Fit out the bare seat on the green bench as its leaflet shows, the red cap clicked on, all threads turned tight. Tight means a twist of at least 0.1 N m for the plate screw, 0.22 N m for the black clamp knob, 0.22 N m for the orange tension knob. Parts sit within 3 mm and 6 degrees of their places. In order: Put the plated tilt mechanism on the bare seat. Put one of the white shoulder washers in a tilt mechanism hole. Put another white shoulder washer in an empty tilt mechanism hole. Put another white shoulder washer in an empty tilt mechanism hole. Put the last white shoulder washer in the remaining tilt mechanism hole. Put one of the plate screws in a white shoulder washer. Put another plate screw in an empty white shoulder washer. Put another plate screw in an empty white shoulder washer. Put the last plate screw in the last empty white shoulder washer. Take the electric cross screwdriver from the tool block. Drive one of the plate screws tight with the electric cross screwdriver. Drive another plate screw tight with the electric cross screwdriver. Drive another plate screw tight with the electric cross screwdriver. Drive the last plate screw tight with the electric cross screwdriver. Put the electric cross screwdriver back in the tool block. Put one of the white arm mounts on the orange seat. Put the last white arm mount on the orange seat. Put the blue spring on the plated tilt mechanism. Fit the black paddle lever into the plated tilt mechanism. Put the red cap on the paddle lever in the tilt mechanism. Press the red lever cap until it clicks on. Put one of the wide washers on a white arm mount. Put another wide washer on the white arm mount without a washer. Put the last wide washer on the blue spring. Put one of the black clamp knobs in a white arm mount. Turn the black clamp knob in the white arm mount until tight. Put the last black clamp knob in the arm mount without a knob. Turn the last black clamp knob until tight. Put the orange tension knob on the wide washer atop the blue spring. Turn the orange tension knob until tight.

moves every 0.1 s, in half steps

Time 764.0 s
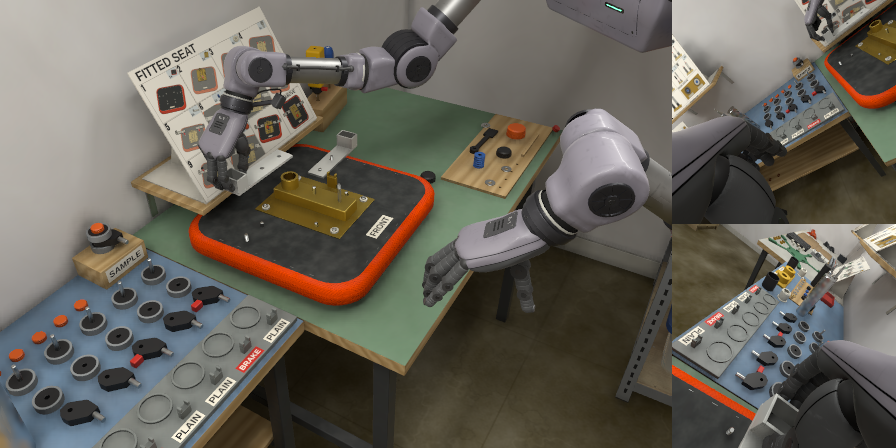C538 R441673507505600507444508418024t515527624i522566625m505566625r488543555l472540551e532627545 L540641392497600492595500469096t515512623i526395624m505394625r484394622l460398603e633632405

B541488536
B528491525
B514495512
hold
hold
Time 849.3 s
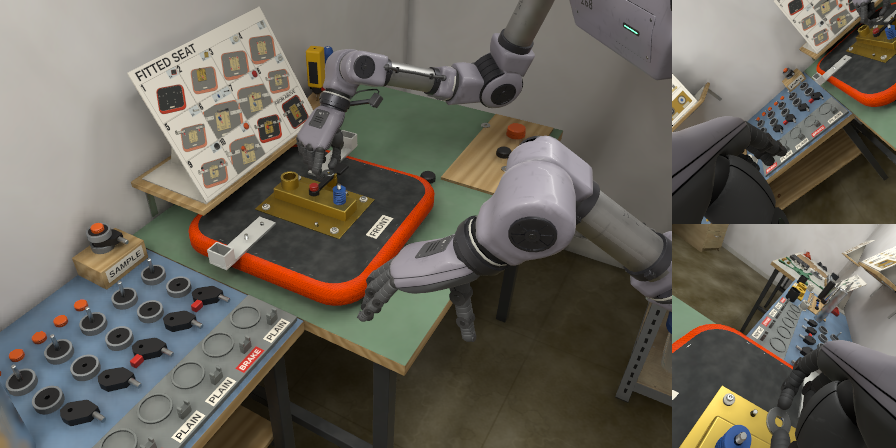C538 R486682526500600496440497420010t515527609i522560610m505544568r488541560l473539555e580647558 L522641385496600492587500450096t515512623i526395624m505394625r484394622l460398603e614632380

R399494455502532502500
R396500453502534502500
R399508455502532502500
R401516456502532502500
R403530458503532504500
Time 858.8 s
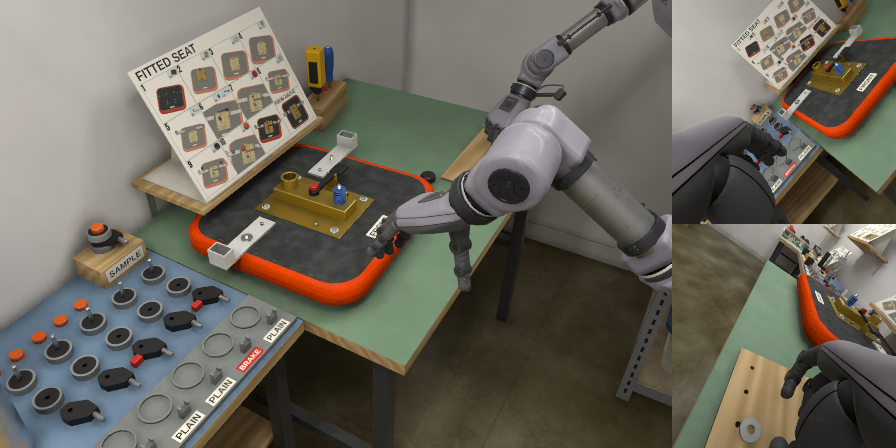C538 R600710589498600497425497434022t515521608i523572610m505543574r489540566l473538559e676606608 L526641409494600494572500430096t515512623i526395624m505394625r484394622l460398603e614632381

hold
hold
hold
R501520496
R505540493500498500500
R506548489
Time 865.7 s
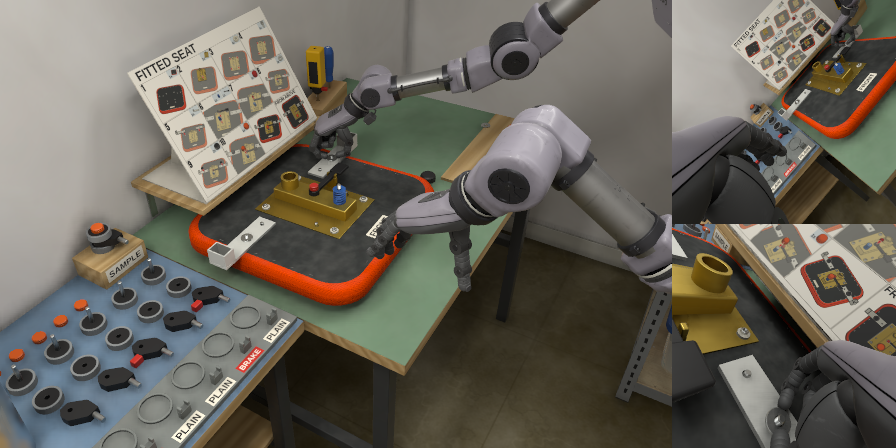C538 R490707582496600499400496506010t516527609i522560610m505543569r489541560l473539555e587630557 L526641409494600494572500430096t515512623i526395624m505394625r484394622l460398603e614632381

hold
hold
Rt500502499i500499499
Rt500501500i500499500
Rt500499500i500501500
hold
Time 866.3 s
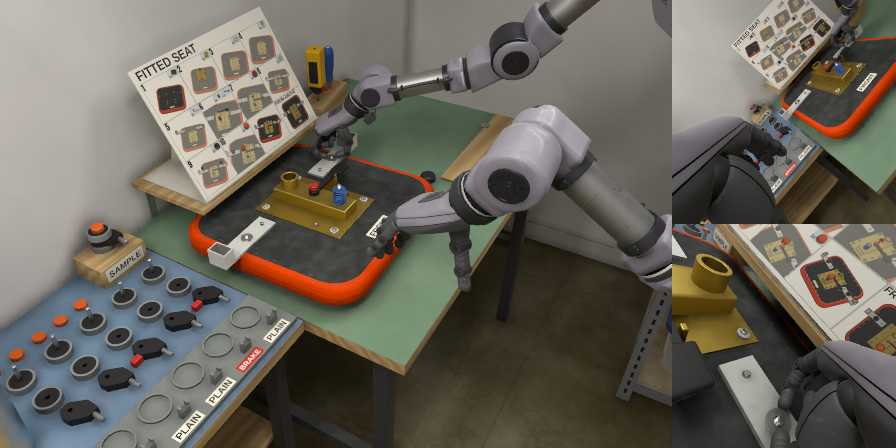C538 R490707582496600499400496506010t515527609i522560610m505543569r489541560l473539555e587630557 L526641409494600494572500430096t515512623i526395624m505394625r484394622l460398603e614632381

Rt500498500i500502500
Rt500496500i501506500m500500502r500500502l500499502
Rt500493501i501509500m500500504r500499504l500499503
Rt500495500i501509499m500500504r500499504l500499503
Rt500498500m500500503r500500503l500500502
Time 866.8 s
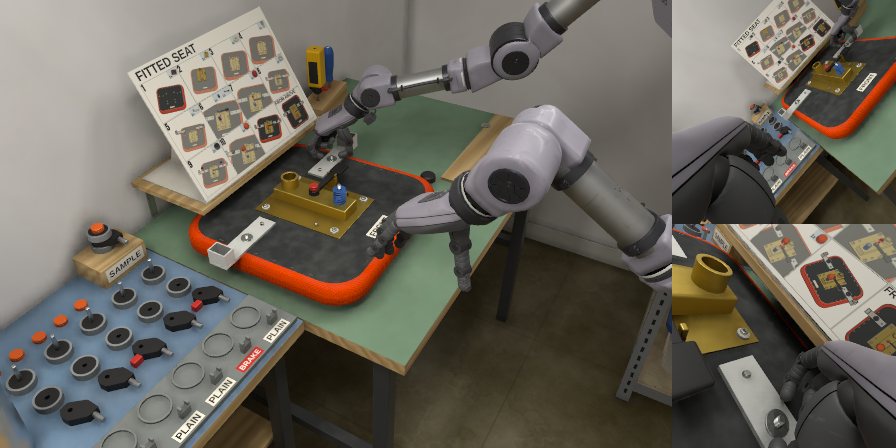C538 R490707582496600499400496506022t515520609i523570609m505543572r489540564l473537558e587630557 L526641409494600494572500430096t515512623i526395624m505394625r484394622l460398603e614632381

Rt500501499i500502500m500500502r500500502
R500490500l500500501
R504472501
R528462509500498500500
R562464520500496500500
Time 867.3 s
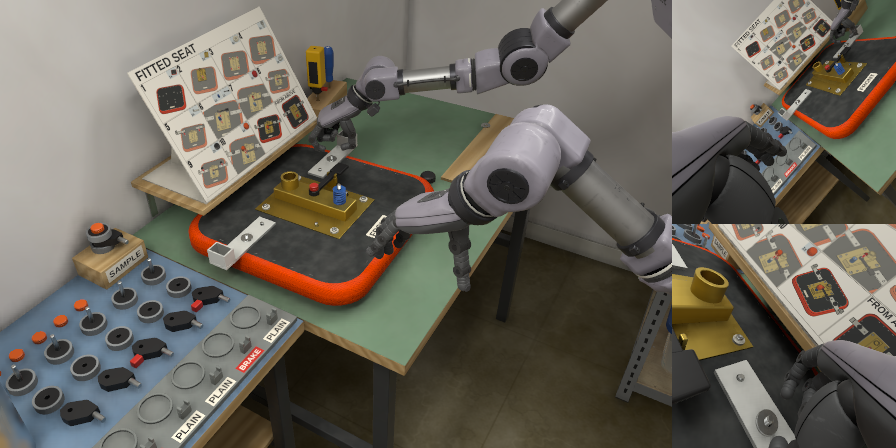C538 R494701583496600499400496505021t515521608i523571610m505543574r489540566l473537559e592634558 L526641409494600494572500430096t515512623i526395624m505394625r484394622l460398603e614632381

R590474529500494498500
R601486531500494498500
R601492535500494500500
R606498538498492500500
R605502543498492498500
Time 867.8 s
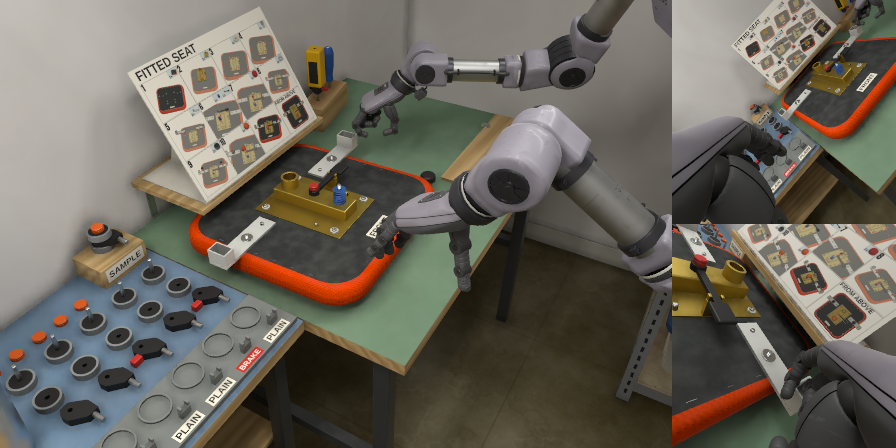C538 R521698592496600499400496499021t515521608i523571610m505543574r489540566l473537559e622643571 L526641409494600494572500430096t515512623i526395624m505394625r484394622l460398603e614632381

R601504543498494498500
R600504548500494498500
R602506549500492500500
R596508552498492500500
R595510555498494498500
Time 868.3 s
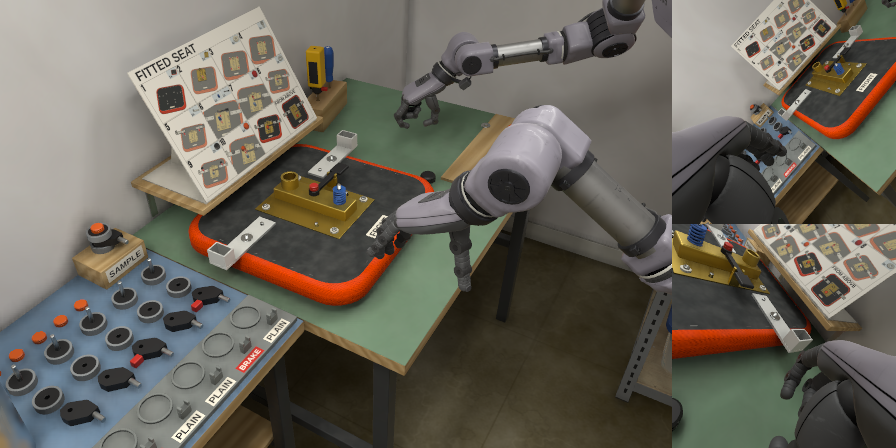C538 R547699605496600499400496493021t515521608i523571610m505543574r489540566l473537559e648635590 L526641409494600494572500430096t515512623i526395624m505394625r484394622l460398603e614632381

R593510557500494498500
R593510559500494500500
R590510562498494500500
R589512566498494500500
R580512563500494500500
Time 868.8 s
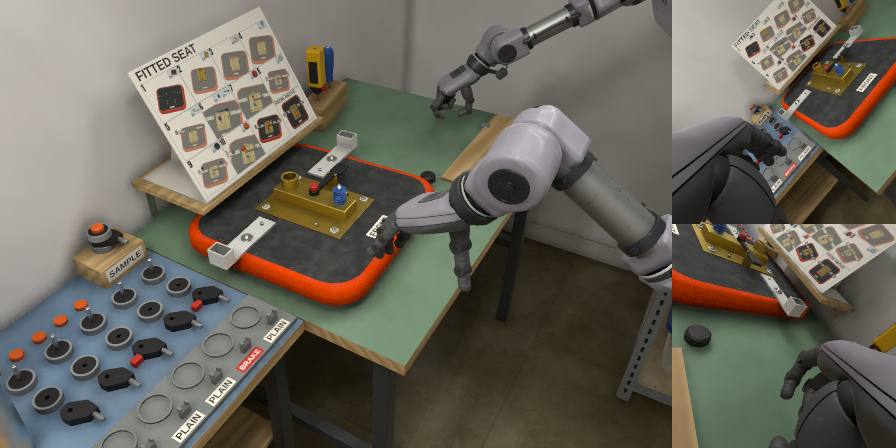C538 R572702621496600499401496488021t515521608i523571610m505543574r489540566l473537559e663613609 L526641409494600494572500430096t515512623i526395624m505394625r484394622l460398603e614632381

R575514560500494498500
R568514555500494498500
R558512551500494500500
R551512548
R544510543500496498500
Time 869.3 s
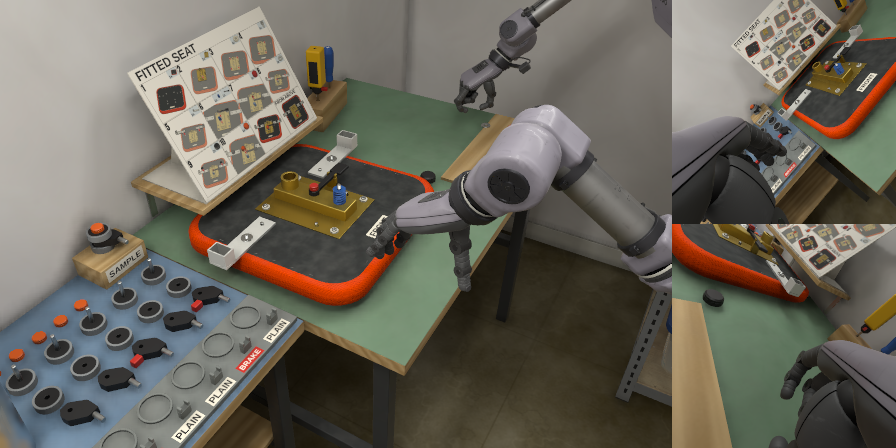C538 R588706635497600499401496483021t515521608i523571610m505543574r489540566l473537559e661596619 L526641409494600494572500430096t515512623i526395624m505394625r484394622l460398603e614632381

R546512543
R549514550498496498500
R542514545498496500500
R529512529500496500500
R517510515
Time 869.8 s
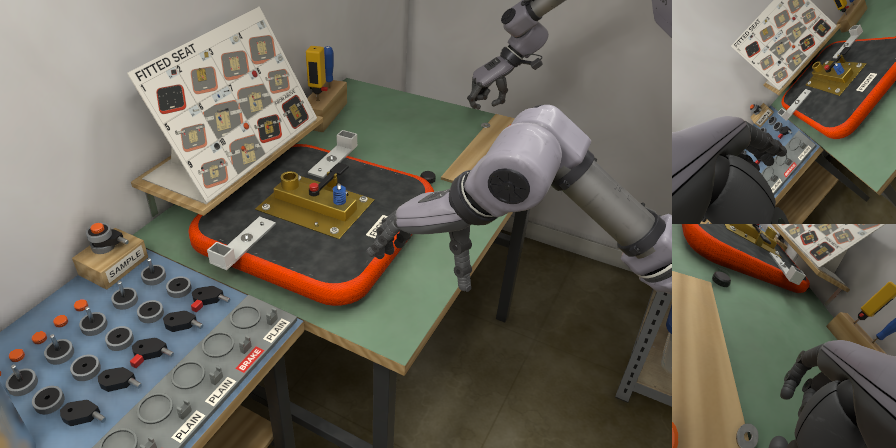C538 R598709645497600499402497480021t515521608i523571610m505543574r489540566l473537559e659598619 L526641409494600494572500430096t515512623i526395624m505394625r484394622l460398603e614632381

R507508507
R505504503
hold
hold
hold
R499520496t500499500i500501500
